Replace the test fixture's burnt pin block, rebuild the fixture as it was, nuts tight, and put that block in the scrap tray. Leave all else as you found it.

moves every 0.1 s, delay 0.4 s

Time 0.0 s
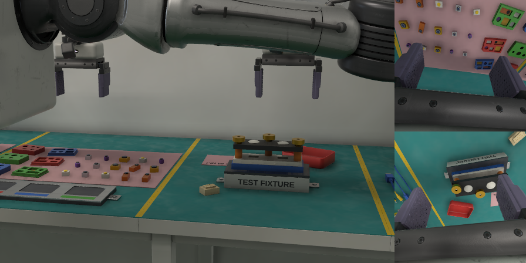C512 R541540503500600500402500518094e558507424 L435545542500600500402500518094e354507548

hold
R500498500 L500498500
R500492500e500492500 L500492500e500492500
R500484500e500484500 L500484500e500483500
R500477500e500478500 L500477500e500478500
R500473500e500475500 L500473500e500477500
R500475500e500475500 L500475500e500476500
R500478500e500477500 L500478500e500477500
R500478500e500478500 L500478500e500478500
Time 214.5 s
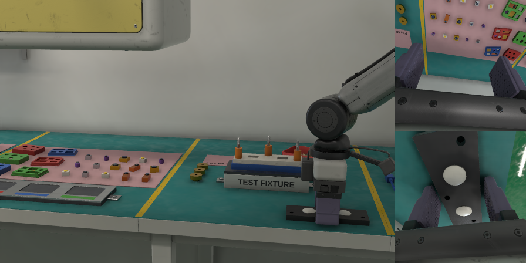C512 R557590479500600500482500402063e605489442 L450520540500600500402500518094e369482533

hold
R500500500500500500460
R500500500500500500460
R500500500500500500490
R500500500500500500490
R500500500500500500490
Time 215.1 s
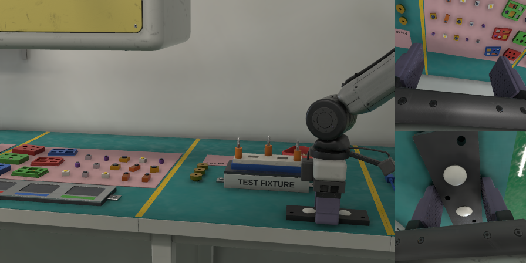C512 R557590479500600500482500402052e605489442 L450520540500600500402500518094e369482533

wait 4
R500494500
R500486500e503497488
R500476502
R498470504
R493467516
R489467527
R484471537
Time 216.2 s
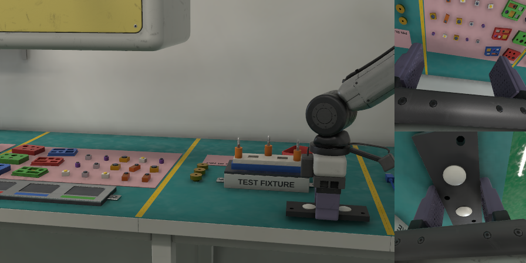C512 R557586479500600500482500402051e606487438 L450520540500600500402500518094e369482533

R482475542
R480479545
R480483545e486497543
R480487546e484497543
R480490547e482499541
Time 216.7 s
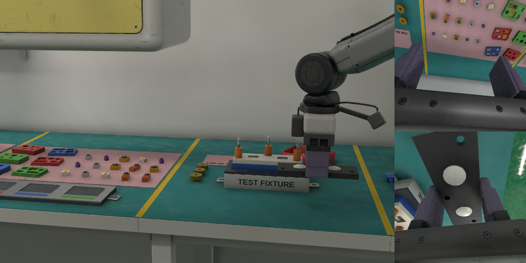C512 R552571489500600500482500402051e606484443 L450520540500600500402500518094e369482533

R481494544e480500539
R483498538e481501533
R488503526e486503522
R494506514
R498505505
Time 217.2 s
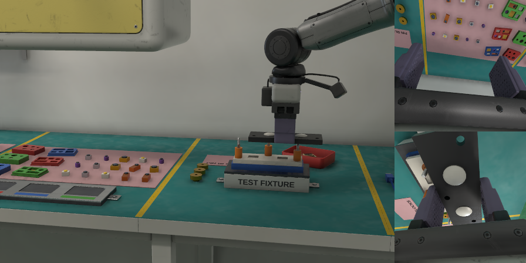C512 R541562514500600500482499402051e598483466 L450520540500600500402500518094e369482533

hold
hold
hold
R501501500
R501503500
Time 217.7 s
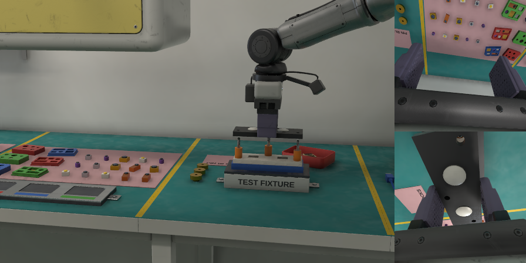C512 R536563527500600500482500402051e592484477 L450520540500600500402500518094e369482533

R501504500
R500504500
R500504500
R500505500
R500505500
R500505500
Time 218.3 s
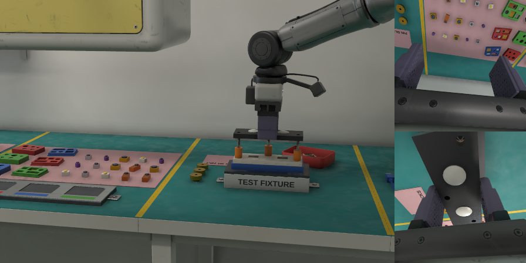C512 R536565527500600500482500402051e591485477 L450520540500600500402500518094e369482533

R500505500
R500506500
R500506500
R500505500
hold
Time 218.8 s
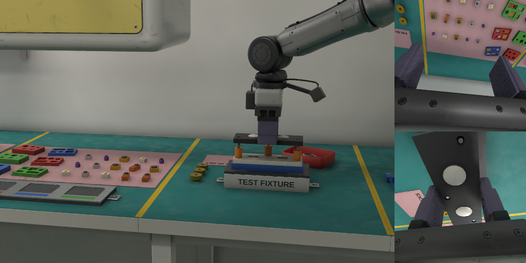C512 R536568527500600500482500402051e591487477 L450520540500600500402500518094e369482533

hold
hold
R500500500500500500511
hold
hold
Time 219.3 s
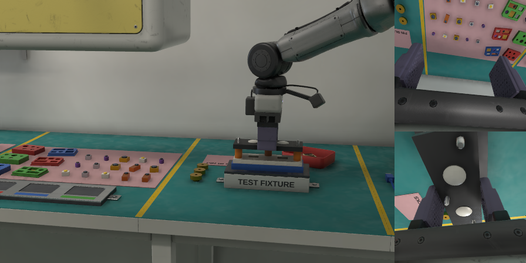C512 R536570527500600500482500402051e591488477 L450520540500600500402500518094e369482533

hold
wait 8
R500493500
R500484500
R499474501500504500500
R496469503500508500475
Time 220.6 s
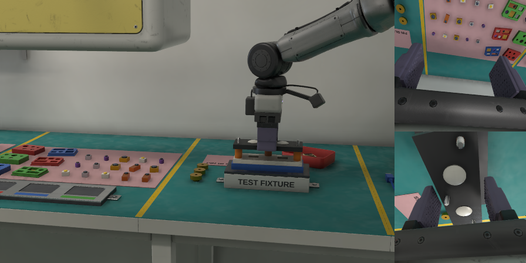C512 R536570527500600500482500402062e591488477 L450520540500600500402500518094e369482533

R490474507500513500500e497488507
R483484513500518500500e490494515
R474498519500527500500e481503524
R467510523500537500500
R465521526500545500500
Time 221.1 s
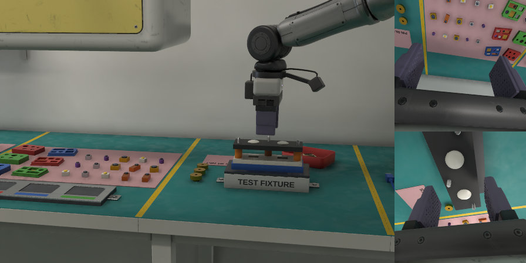C512 R535560527500600500476500403062e592484476 L450520540500600500402500518094e369482533

R465528526500550500500
R465533525500552500500
R467535524500550500500e462528521
R471536521501542500500e464525517
R476534518501532500500
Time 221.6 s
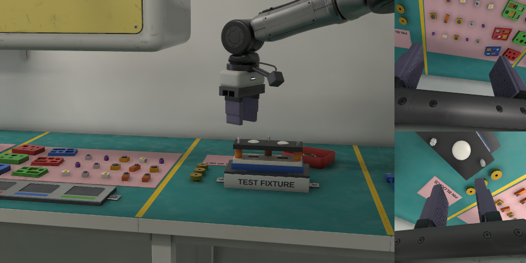C512 R521560538500600500426500433037e581487489 L450520540500600500402500518094e369482533

R484527512500520500500
R492518506500509500500
R498509503501503500500
hold
R500500500
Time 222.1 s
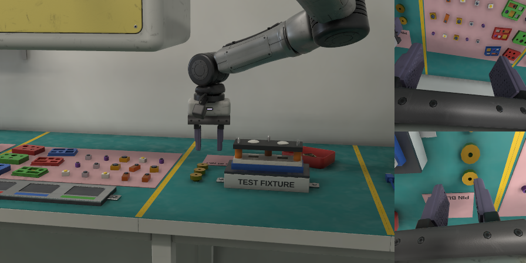C512 R503580551500600499401500513037e558504500 L450520540500600500402500518094e369482533

hold
hold
R500504500
R500508500
R499511500
R500511500
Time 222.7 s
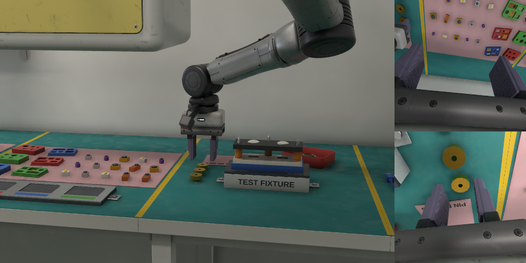C512 R502584552500600500402500518037e557506501 L450520540500600500402500518094e369482533

R500509499
R501506500
hold
hold
R499500500500500500462
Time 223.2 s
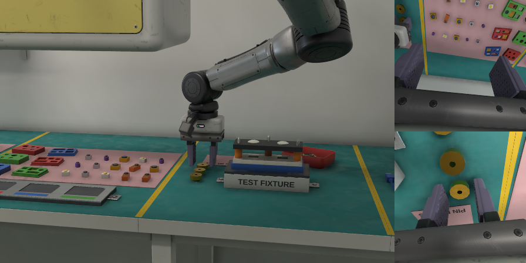C512 R502588552500600500402500518037e555508500 L450520540500600500402500518094e369482533

hold
hold
hold
hold
hold
